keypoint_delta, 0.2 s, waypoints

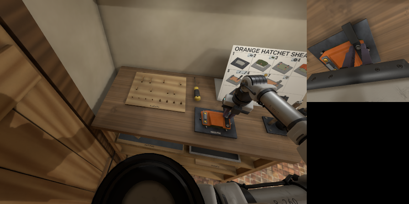R 372 592 368, 0 100 1, 92 0 -38, 17. Base. Camera 642, 0 79 61, 100 0 0

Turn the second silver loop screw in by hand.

R499500499496500503506500499 B500500500
